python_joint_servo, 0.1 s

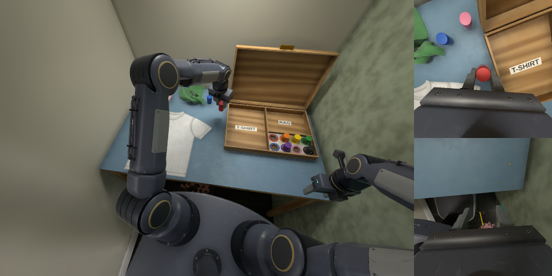R joints 1 3 -19 131 -27 43 -10, 290 -320 122, 0 0 -100, 15 -99 0, 60. L joints -8 51 2 70 -26 52 6, 629 122 114, 21 -6 -98, -27 -96 0, 31. Torso joints 465. Base. Head 17 57. Camera 40 20 706, 52 16 -84, 29 -96 0
right.servo_j([0.025, 0.044, -0.324, 2.281, -0.467, 0.753, -0.170])
right.gripper.move(0.060)
left.servo_j([-0.144, 0.890, 0.042, 1.229, -0.447, 0.905, 0.111])
left.gripper.move(0.031)
torso.move(0.465)
base.move(0.000, 0.000, 0.000)
head.move(0.298, 0.995)

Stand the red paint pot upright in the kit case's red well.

right.servo_j([0.025, 0.043, -0.324, 2.281, -0.466, 0.754, -0.171])
left.servo_j([-0.205, 0.911, 0.069, 1.241, -0.483, 0.908, 0.179])
left.gripper.move(0.027)
